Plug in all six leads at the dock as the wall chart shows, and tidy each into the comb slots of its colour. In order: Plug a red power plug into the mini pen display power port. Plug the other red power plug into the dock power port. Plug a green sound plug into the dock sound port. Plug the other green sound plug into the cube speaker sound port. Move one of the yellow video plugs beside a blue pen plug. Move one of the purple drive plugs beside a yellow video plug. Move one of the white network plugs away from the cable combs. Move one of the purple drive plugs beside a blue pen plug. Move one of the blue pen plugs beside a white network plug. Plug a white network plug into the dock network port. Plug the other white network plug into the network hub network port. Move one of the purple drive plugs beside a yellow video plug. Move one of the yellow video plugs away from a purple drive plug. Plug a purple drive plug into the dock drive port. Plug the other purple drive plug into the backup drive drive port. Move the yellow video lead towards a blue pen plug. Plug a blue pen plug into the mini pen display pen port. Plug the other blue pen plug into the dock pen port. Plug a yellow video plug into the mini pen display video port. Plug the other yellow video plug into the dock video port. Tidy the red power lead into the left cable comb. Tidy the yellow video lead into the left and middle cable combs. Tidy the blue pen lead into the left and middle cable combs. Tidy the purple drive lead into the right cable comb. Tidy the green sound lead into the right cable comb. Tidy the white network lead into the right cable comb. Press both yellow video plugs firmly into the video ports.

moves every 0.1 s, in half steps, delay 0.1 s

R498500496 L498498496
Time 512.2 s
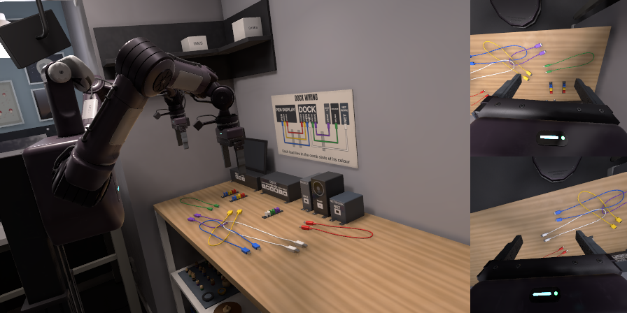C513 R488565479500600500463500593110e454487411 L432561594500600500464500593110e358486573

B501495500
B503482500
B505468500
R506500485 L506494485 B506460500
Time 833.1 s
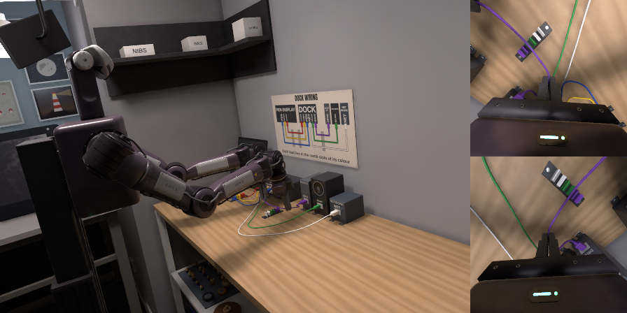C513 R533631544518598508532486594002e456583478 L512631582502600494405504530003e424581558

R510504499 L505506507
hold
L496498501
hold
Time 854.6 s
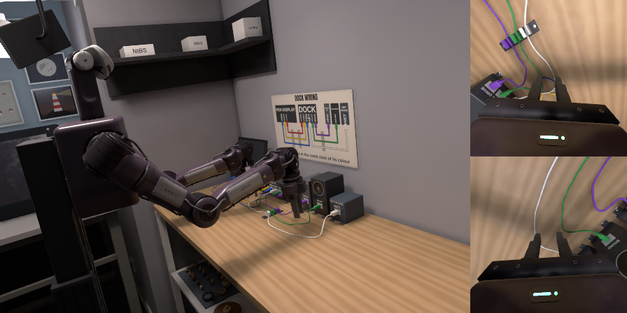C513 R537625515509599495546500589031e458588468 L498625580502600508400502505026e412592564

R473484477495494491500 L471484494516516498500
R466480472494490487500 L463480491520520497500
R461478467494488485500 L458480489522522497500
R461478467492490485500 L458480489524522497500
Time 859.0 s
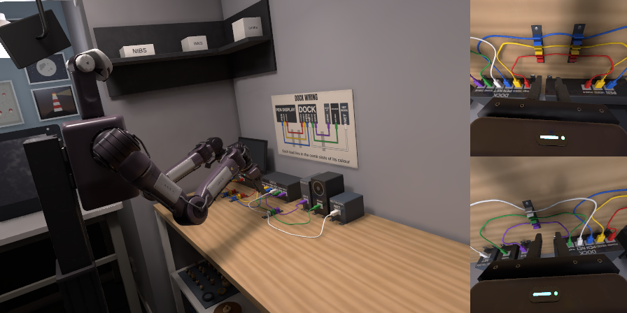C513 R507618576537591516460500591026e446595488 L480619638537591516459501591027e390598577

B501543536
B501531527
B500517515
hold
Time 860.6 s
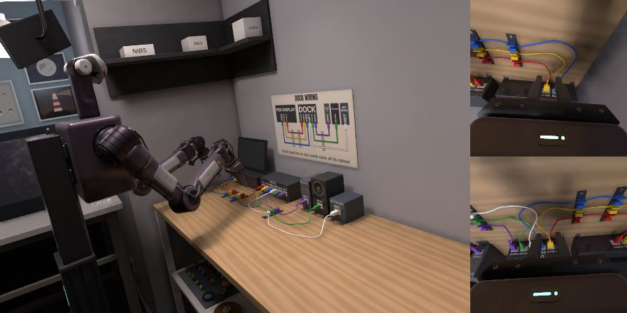C513 R492619606535591520451500587026e437594516 L459619664536591520450501587027e372597598

R563512534 L561514534
R571514537 L569514537
R567514536 L567512536502500500500
R550508526 L550506526
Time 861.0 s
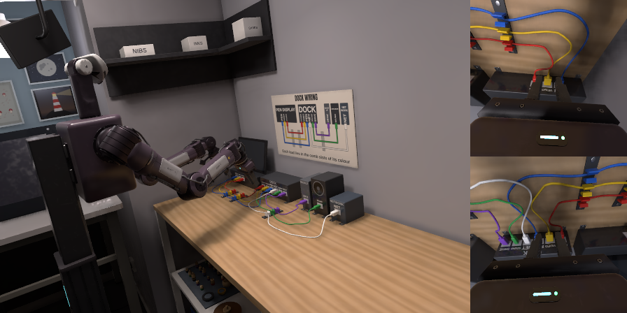C513 R507622614535592519451500587026e444585522 L473622672535592519451500587027e381589605

R530502514 L530502514
R513498504 L511498505
R502496498
L498496496
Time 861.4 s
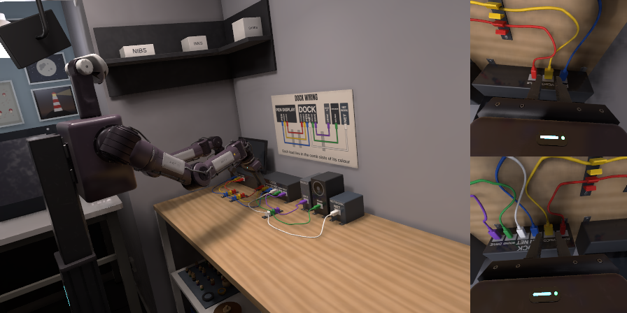C513 R513623617535591520451500587026e448578527 L479623675535591520450500587027e387581609

hold
hold
hold
L500498498
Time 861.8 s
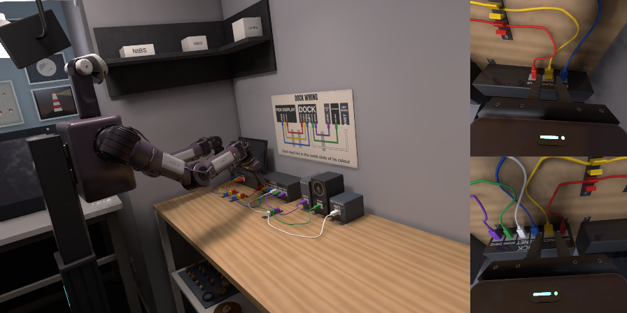C513 R513623617535591520451500587026e448578527 L479623675535591520450500587027e387581609

hold
hold
hold
R500504498 L500502498
R504510499 L502508500
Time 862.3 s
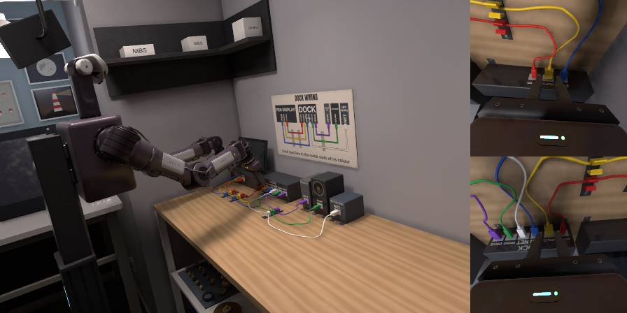C513 R513623617535591520451500587026e448578527 L479623675535591520450500587027e387581609

R506516501502500500500 L504514501
R506520503 L506520503
R506520501 L504522501
R504518501 L502518500
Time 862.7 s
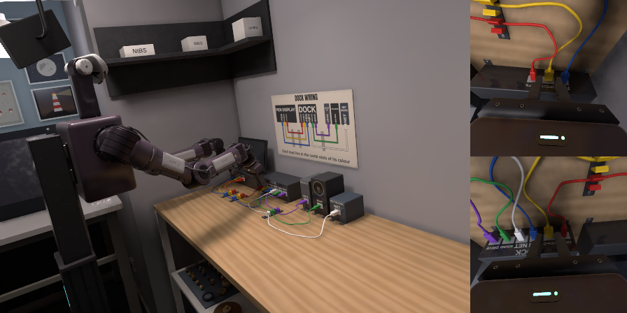C513 R514627618535591520451500587026e449577528 L481627676535591520450500587027e388579610

R500514500 L500512498
R500508498 L500508498
hold
R498498496
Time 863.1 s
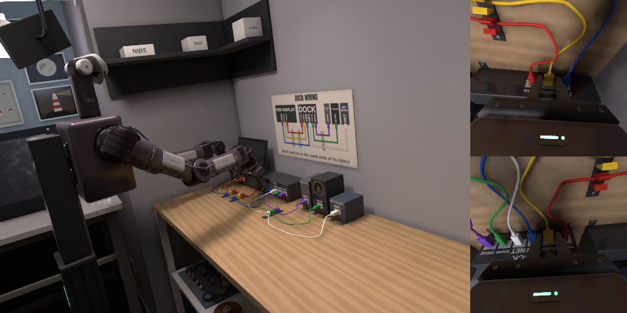C513 R515631619535591520451500587026e449575530 L482631677535591520450500587027e389577611

R498498496500500500473 L496496497500500500473
hold
L498498496
hold
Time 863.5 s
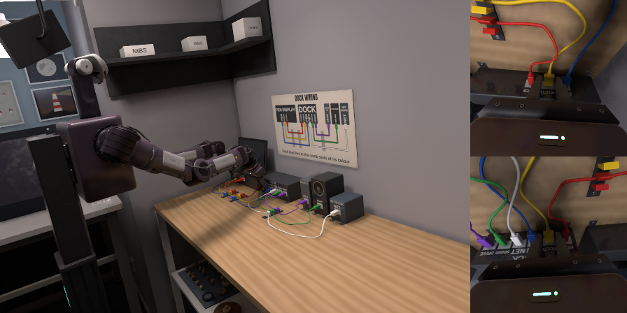C513 R515631619535591520451500587026e449575530 L482631677535591520450500587027e389577611

hold
hold
hold
hold
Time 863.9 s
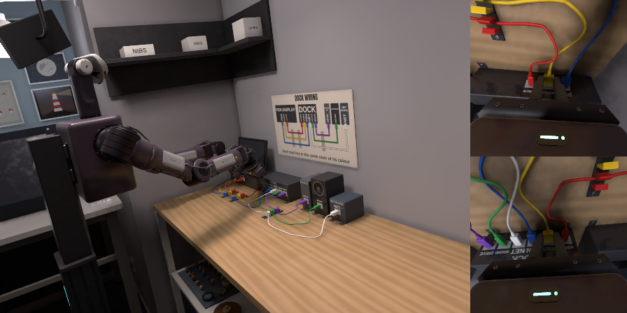C513 R515631619535591520451500587020e449575530 L482631677535591520450500587020e389577611

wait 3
R497496494
R495496495 L495496495
hold
hold
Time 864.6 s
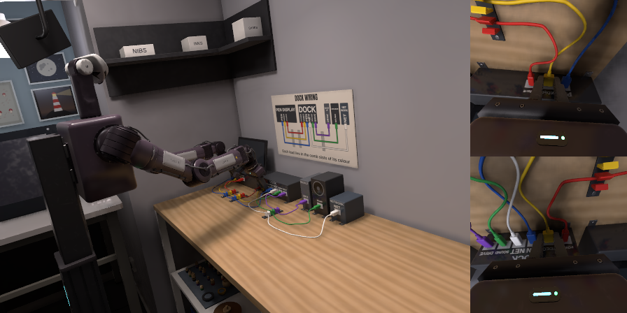C513 R515631619535591520451500587019e449575530 L482631677535591520450500587020e389577611

R499496496 L499494496
R504496498 L504494499
R508496501500500502500 L508494503500502502500
R510496503500502500500 L513494504500502500500
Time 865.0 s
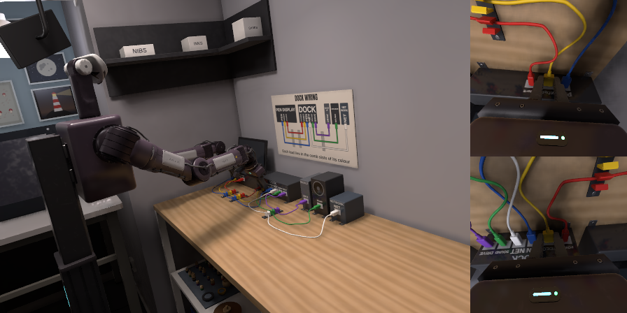C513 R515631619535592520450500587019e449574530 L482631677534592520450500587020e390576611

R515498504508502485500 L515498504508500485500
R515500504515500476500 L513500504515500474500
R515496504509500491500 L513496504507500489500
R515494504497500508500 L513492504495500509500
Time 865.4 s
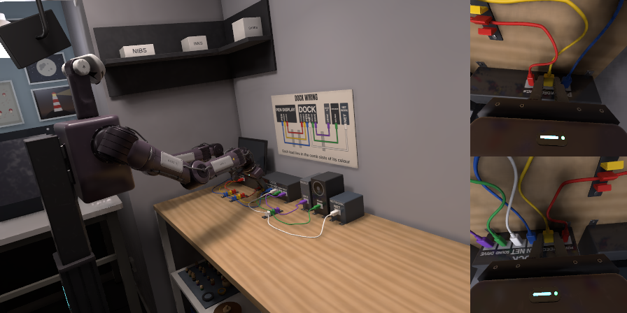C513 R515631619541588523451500587019e449577528 L482631677541588523451500587020e388579610

R513494504495500509500 L513492506495500509500
hold
L513496504
hold
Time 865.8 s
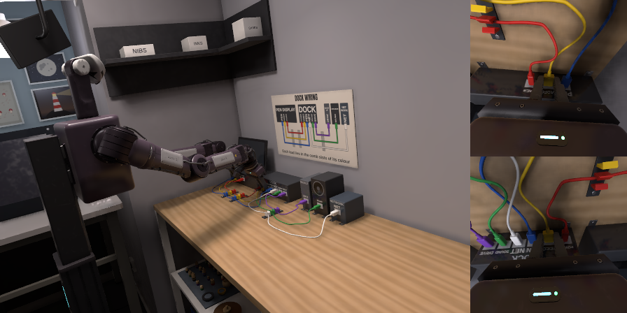C513 R515631619535592520451500587019e449572532 L482631677535592519451500587020e391573613

hold
R508496501 L508496501
R504496498 L502496498
R499496494502500498500 L498496496502500498500
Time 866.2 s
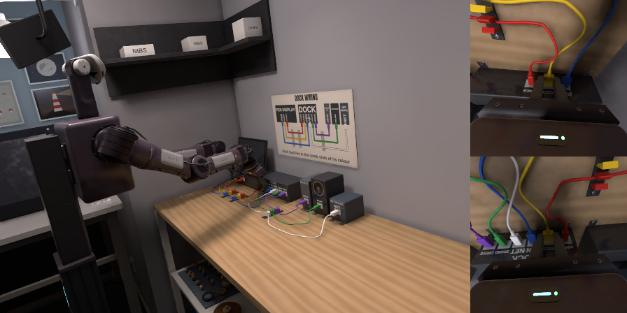C513 R515631619535591520451500587019e449572532 L482631677535592520451500587020e391574613

R495496493 L495494493
R495496493 L493496493
hold
L495494493
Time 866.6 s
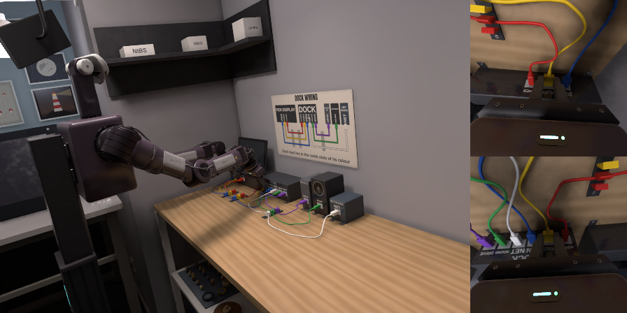C513 R515631619536591520451500587019e449576529 L482631677536591520451500587020e389578611

hold
hold
R499496494 L497494494
R501496496500500500510 L499494496500500500510
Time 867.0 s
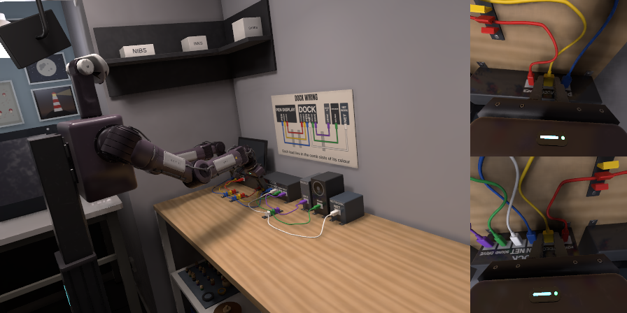C513 R515631619536591520451500587019e449576529 L482631677536591520451500587020e389578611

R501496496500500500506 L500494498500500500506
hold
hold
R498496496
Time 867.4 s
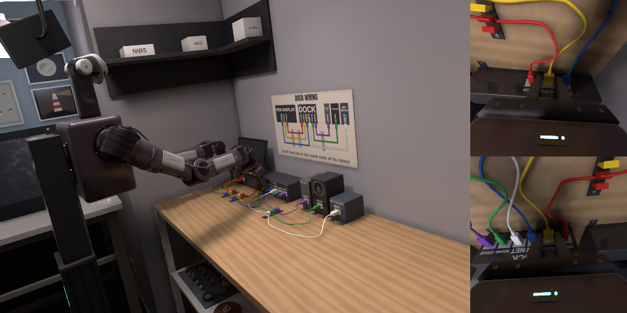C513 R516631619536591520451500587025e449575530 L482631677536591520451500587030e389577611

R493490495 L493490495
R487482492 L487482492
R476470485 L476470483
R463460477 L463458477
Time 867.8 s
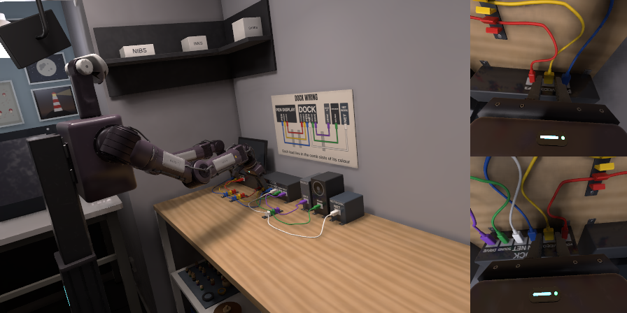C513 R514628618536591520451500587025e449576529 L481628676536591520451500587026e388578610

R449454466 L448454468
R439456462 L439456464
R448466468 L448466468
R463478479 L463478479
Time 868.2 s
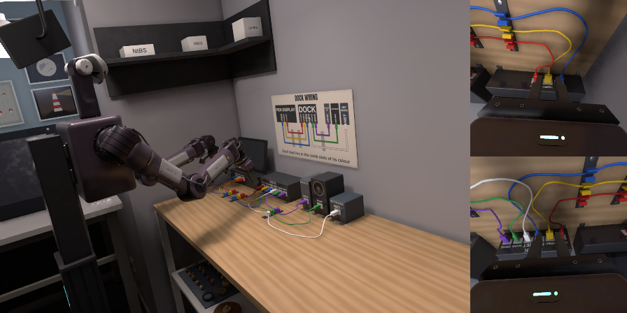C513 R503619611536591521451500587025e444586522 L470618670536591521451500587026e381589604

R482492488 L482492488
hold
L500498498
hold
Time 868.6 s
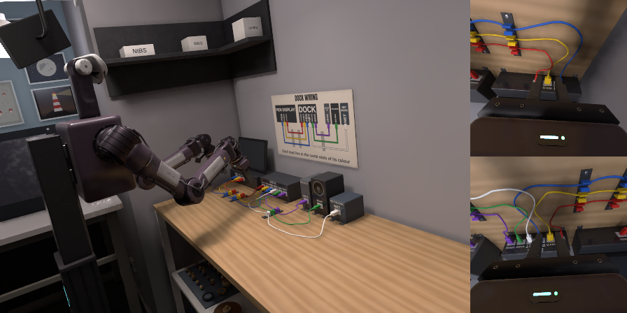C513 R500617609536591520451500587025e442589520 L466617668536591520451500587026e378592602

hold
hold
R498498498 L498500500
R498498500
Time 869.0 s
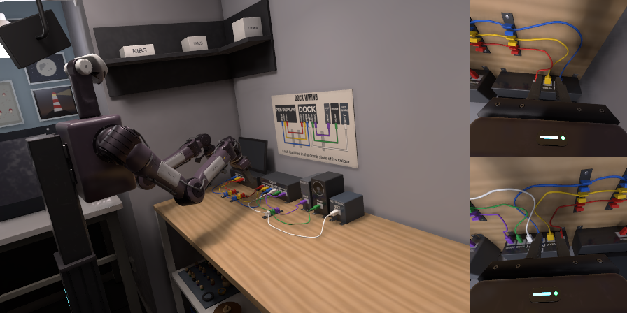C513 R500617609536591520451500587025e442589520 L466617668536591520451500587026e378592602

hold
hold
hold
R491488491502500498540 L491492489502498498540
R480474482503500496540 L481486478503496496540
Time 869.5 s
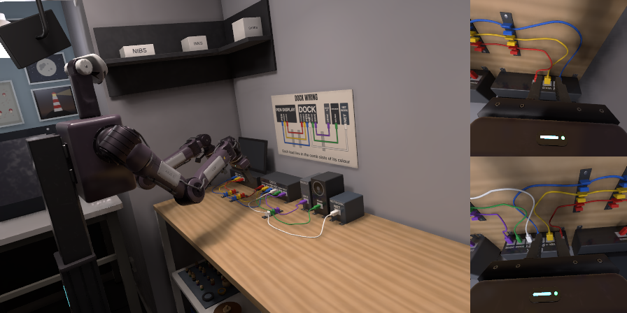C513 R500617610536591520451500587025e442589520 L466617668536591520451500587026e378592602

R464456472507498491540 L469478464505494491540
R453442464508498487540 L458472455507492489540
R448436460508498485529 L453470448508490487532
R453438462508498485500 L455470451508490487500
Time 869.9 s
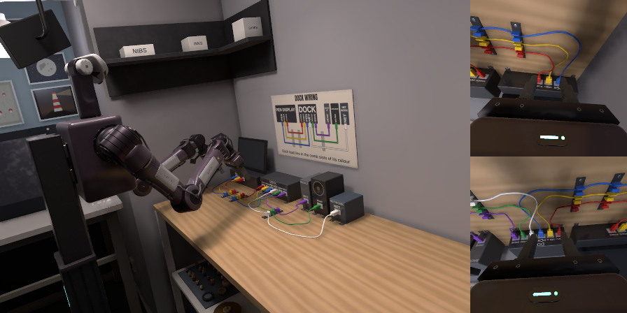C513 R493608605542588525450499587055e438595514 L460613661540588525447500585053e370599597

R464454470505500489500 L469478464507492491500
R477472481503500494500 L481488476503494496500
R491488491 L491494489
L498498496
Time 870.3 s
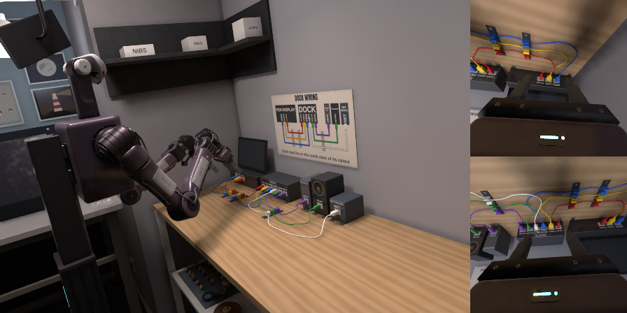C513 R484598598549582529449500586070e437598507 L453608653545583532441500581070e359604594

L500498498
hold
hold
hold
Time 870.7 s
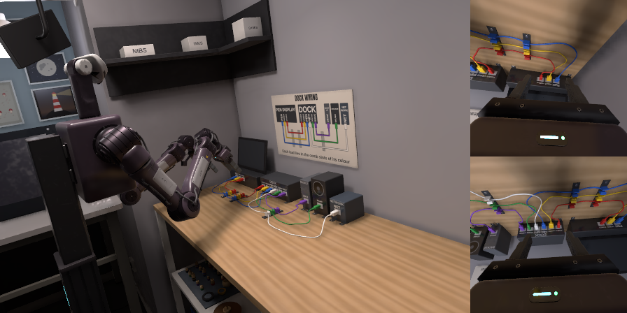C513 R484598598549582529449500586070e437598507 L452608653545583532441500581070e359604594

hold
hold
hold
hold
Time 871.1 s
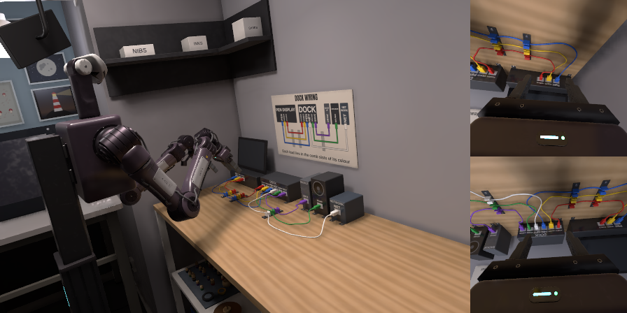C513 R484598598549582529449500586070e437598507 L452608653545583532441500581070e359604594

hold
hold
hold
hold
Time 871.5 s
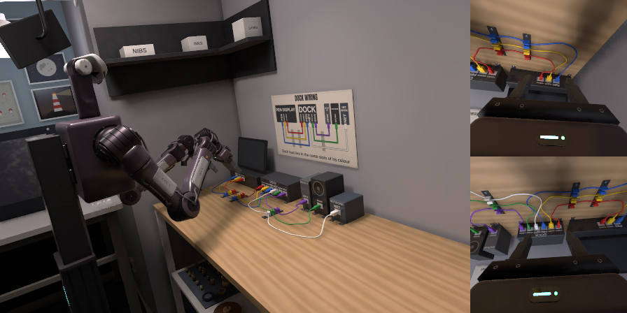C513 R484598598549582529449500586070e437598507 L452608653545583532441500581070e359604594

done
